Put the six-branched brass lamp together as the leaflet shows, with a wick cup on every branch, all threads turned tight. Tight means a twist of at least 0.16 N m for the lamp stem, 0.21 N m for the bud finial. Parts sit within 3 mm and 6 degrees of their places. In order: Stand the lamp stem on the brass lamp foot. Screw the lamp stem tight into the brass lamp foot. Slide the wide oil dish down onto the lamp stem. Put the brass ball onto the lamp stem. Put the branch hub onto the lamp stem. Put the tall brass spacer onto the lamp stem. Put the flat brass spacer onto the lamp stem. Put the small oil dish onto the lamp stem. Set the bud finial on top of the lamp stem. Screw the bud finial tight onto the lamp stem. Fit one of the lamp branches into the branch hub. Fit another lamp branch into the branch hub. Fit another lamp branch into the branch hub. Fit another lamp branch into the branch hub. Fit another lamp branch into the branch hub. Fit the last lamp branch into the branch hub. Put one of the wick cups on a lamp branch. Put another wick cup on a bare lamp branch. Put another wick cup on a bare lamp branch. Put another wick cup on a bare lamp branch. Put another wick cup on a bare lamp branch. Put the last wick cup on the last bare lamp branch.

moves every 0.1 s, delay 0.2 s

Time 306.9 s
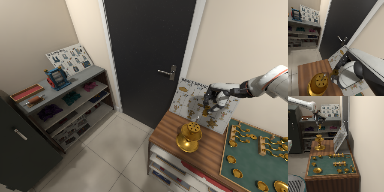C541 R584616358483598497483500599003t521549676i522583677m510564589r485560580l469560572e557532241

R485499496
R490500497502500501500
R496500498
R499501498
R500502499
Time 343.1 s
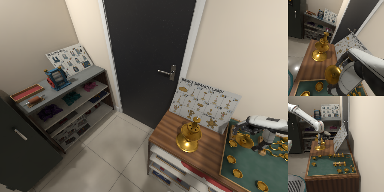C541 R633649336485599493449498586054t521514676i521615678m509565589r486561579l469560572e590545258

R463479530501496501500
R462478530501496501500
R463478528501496501500
R462478528501496501500
R462478526501497501500
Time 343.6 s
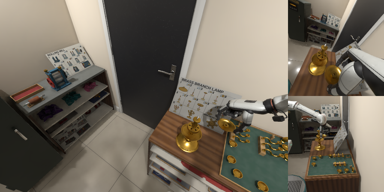C541 R613638353485598492442498582054t521514676i521615678m509565589r486561579l469560572e581542262

R465480522501498500500
R468481518501498500500
R472483513
R477486508501499501500
R483489502
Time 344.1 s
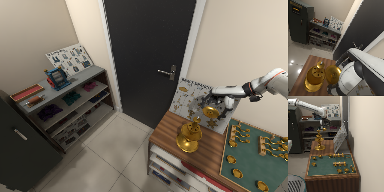C541 R593627365485599491438498578054t521514676i521615678m509565589r486561579l469560572e574540264

R487491498
R493494497
hold
R500498499
hold
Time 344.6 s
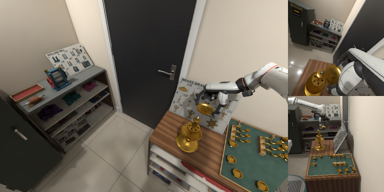C541 R586623366485599492437497578054t521514676i521615678m509565589r486561579l469560572e570539262

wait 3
R501499498
hold
hold
R500498498
hold
R499498497
R494499493500499500500
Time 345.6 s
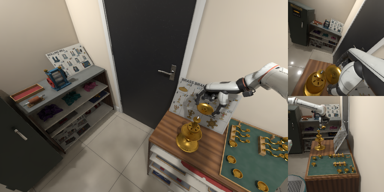C541 R586623366485598492437497578054t521514676i521615678m509565589r486561579l469560572e570539262

R487500488
R483500484
R482499483
R485499485
R489499490
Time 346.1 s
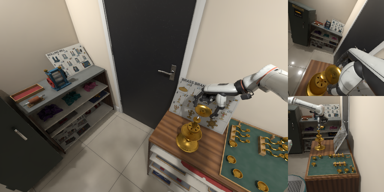C541 R582623362485598492437497577054t521514676i521615678m509565589r486561579l469560572e567537258

R494500494
R498500496
R500501498
R500502499
R500503499
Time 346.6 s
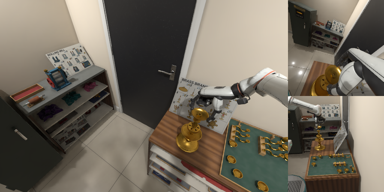C541 R576624357485598492437497577054t521514676i521615678m509565589r486561579l469560572e564535253

R500503499
R500502499501500500500
R500502498
hold
hold
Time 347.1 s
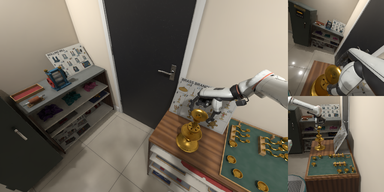C541 R576626358485598492437497577054t521514676i521615678m509565589r486561579l469560572e564535254

R500499499
hold
hold
R500502498
R500506498
R500508499t502513500
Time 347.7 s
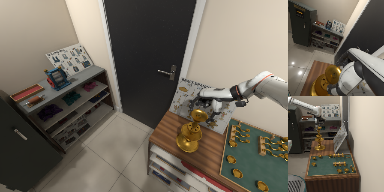C541 R576627358485599492437496577054t521514676i521615678m509565589r486561579l469560572e564535254

R500506499
R500504498
R501505498t501509500i501489500
R501504498t500501500i500496500
Rt499496500i500501500
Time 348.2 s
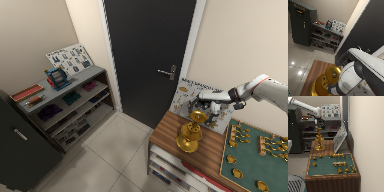C541 R576630358485598492437496577052t522517677i521615678m509565589r486561579l469560572e565535255

Rt500495500
Rt500495500i500503500
Rt500496500i500503500
Rt500494500i500507500m500499502r500499502l500499502
Rt499496500i500508500m500499508
